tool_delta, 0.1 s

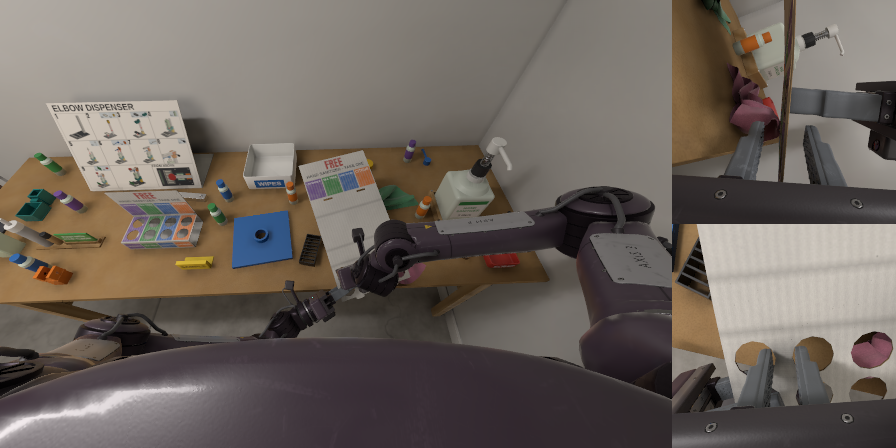R 46 632 250, -15 90 40, 94 0 34, 19. L 40 656 220, 85 -10 53, 14 -91 -40, 35. Base. Head 0 57. Camera 721, 0 84 54, 100 0 0

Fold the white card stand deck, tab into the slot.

R500500500500500500495 L500501500500500500465
